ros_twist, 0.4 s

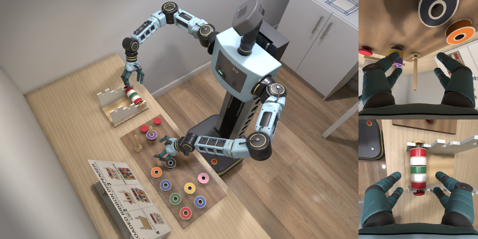R 470 -377 152, 24 33 -91, 97 0 26, 66, tips 19 -41 131, 19 41 131, -19 41 131, -19 -42 131. L 566 50 104, 40 -50 -77, 78 62 0, 72, tips 19 44 131, 19 -45 131, -19 -44 131, -19 44 131. Base. Camera 860 525 1333, -33 -40 -86, -81 59 4

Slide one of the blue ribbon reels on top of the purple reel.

right_twist: {linear: {x: 0.000, y: -0.001, z: 0.000}, angular: {x: 0.00, y: 0.00, z: 0.00}}
right_gripper: {position: 0.067}
right_thumb: {thumb_x: 0.000, thumb_y: 0.000, thumb_z: 0.000}
right_index: {index_x: 0.000, index_y: 0.000, index_z: 0.000}
right_middle: {middle_x: 0.000, middle_y: 0.000, middle_z: 0.000}
right_ring: {ring_x: 0.000, ring_y: 0.000, ring_z: 0.000}
left_twist: {linear: {x: 0.090, y: 0.122, z: -0.013}, angular: {x: 0.00, y: 0.01, z: 0.16}}
left_gripper: {position: 0.072}
left_thumb: {thumb_x: 0.000, thumb_y: 0.000, thumb_z: 0.000}
left_index: {index_x: 0.000, index_y: 0.000, index_z: 0.000}
left_middle: {middle_x: 0.000, middle_y: 0.000, middle_z: 0.000}
left_ring: {ring_x: 0.000, ring_y: 0.000, ring_z: 0.000}
cmd_vel: {linear: {x: 0.000, y: 0.000}, angular: {z: 0.000}}
